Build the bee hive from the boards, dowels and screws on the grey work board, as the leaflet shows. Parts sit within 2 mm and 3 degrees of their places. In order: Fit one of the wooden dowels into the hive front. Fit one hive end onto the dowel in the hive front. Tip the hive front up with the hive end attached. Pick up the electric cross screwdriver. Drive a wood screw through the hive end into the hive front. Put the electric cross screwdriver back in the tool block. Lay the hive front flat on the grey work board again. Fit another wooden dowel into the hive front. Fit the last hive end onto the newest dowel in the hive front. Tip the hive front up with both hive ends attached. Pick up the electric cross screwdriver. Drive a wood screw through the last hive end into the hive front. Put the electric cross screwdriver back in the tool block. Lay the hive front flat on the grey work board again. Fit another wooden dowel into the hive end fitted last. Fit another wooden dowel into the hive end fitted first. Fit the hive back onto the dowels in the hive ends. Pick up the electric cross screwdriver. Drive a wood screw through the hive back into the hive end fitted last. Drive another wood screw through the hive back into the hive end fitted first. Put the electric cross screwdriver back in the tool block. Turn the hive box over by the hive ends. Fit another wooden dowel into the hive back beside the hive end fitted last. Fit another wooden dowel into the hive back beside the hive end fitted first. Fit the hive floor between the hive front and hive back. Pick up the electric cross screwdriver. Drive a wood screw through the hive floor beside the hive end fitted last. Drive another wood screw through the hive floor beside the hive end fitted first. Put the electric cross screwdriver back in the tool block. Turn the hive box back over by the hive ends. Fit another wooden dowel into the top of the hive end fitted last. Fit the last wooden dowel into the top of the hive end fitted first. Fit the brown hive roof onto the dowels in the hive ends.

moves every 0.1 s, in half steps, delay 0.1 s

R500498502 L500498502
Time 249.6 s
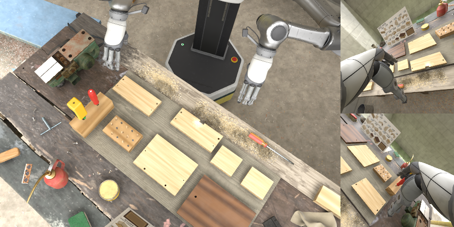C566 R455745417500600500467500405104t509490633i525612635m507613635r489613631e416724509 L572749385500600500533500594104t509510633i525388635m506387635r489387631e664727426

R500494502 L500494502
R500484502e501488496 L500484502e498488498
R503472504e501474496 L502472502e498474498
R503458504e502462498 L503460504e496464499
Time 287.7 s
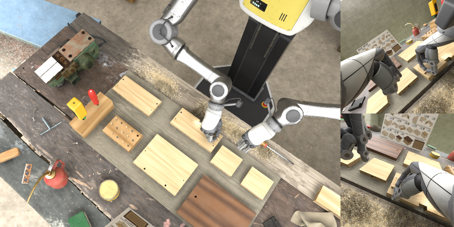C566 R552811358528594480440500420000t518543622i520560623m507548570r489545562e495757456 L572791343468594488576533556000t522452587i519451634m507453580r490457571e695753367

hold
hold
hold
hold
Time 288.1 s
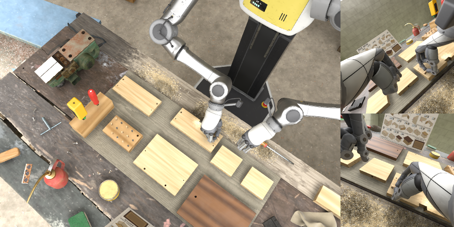C566 R552811358528594480440500420000t518543622i519560623m507548569r489545562e495757456 L572791343468594488576533556000t522452587i519451634m507453580r490457571e695753367

R500498502
R500494502
R500490502
R501484504i500497499
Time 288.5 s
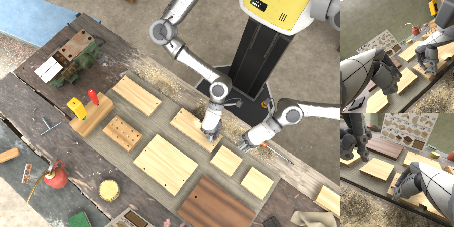C566 R552810357528594480440500420000t518543622i519560623m507548569r489545562e495757456 L572791343468594488576533556000t522452587i519451634m507453580r490457571e695753367

R501480504t500503499i500498499m500500502r500500501
R498482502m500500503r500500502
R498488502t500503499
Rt500503499m500500502r500499502
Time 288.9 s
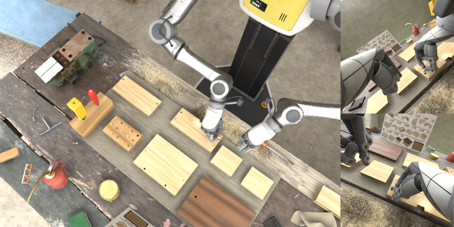C566 R552807358528594480440500420000t518543622i519560623m507548571r489545563e494756455 L572791343468594488576533556000t522452587i519451634m507453580r490457571e695753367

hold
hold
R502498502499488510500 L516502482
R504496501499476520500 L533504461
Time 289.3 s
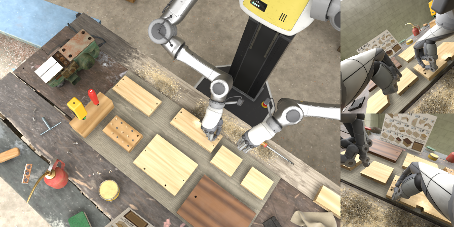C566 R552806358527594480441500419000t518543622i519560623m507548572r489544565e494755455 L572791343468594488576533556000t522452587i519451634m507453580r490457571e696752367

R506494499497472525500e487470476 L540504454
R506494499497472525500 L540504454
R502494502499472522500 L539504457e527464492
R502494502499472522500 L538504455
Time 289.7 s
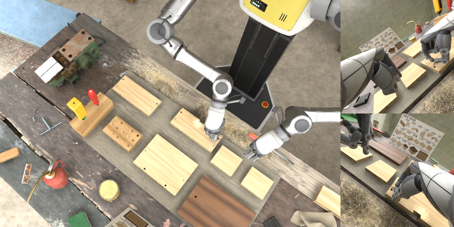C566 R552806357513598483460489409000t518543622i519560623m507548572r489544565e491749450 L581793332468594488576533556000t522453587i519451634m507453580r490457571e703744366

R504494501499472522500 L541506456
R506496501499472524500 L541506456
R506496501499472524500 L538504455
R504494501499472522500e493466475 L537504457
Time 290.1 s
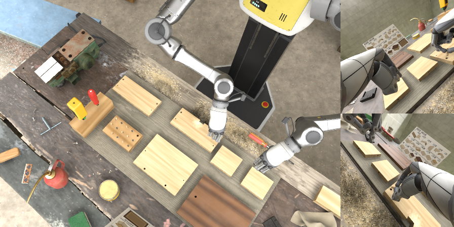C566 R553805357499599483483483403000t518543622i519560623m507548572r489544565e490744446 L589794322468594488576533556000t522453587i519451634m507453580r490457571e708738365

R503496504499472522500 L528502470
R503498504499472522500 L516500484
R504498503499472522500 L507498495
R504496501499472524500 L502498500
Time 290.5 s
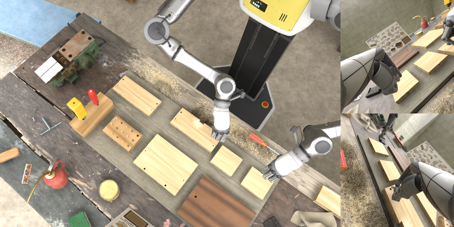C566 R553805357487597481504482402000t518543622i519560623m507548572r489544565e489739442 L594795316468594488576533556000t522453587i519451634m507453580r490457571e710736365

R504496501499472524500e501468474
R504498501499472522500
R504498503499472522500
R503498504499474522500
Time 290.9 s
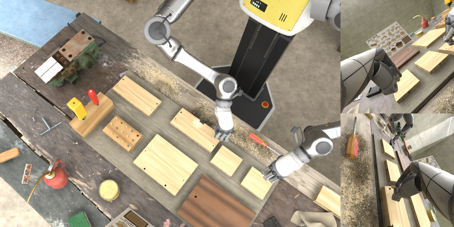C566 R553804357473593476528484405000t518543622i519560623m507548572r489544565e488733438 L595795315468594488576533556000t522453587i519451634m507453580r490457571e710735365

R503498504499472522500e505468475
R504500503499472524500
R503500504499472524500
R503500504499472522500
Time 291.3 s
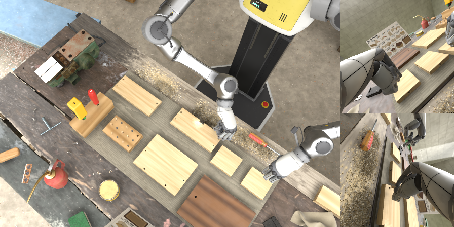C566 R554804356461586467552491415000t518543622i519560623m507548572r489544565e489725432 L594795315468594488576533556000t522453587i519451634m507453580r490457571e710735365

R503500504499472522500
R503500504499472524500
R503500504499474524500e511466474
R503500504499474522500
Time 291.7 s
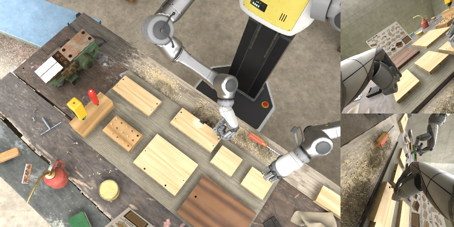C566 R554804356455579458568500427000t518543623i519560623m507548572r489544565e490721429 L594795315468594488576533556000t522453587i519451634m507453580r490457571e710735365

R503500504499472522500
R501500504499474522500
R501500504500480516500
R500498502501488510500
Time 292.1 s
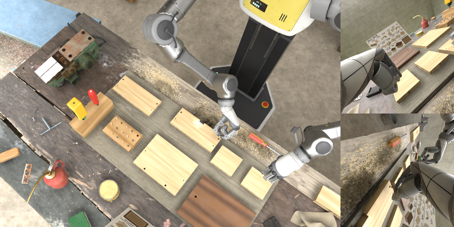C566 R554805356452570448580512442000t518543623i519560623m507548572r489544565e492715425 L595795315468594488576533556000t522453587i519451634m507453580r490457571e710735365

hold
hold
hold
R499500504488492500500 L489498489
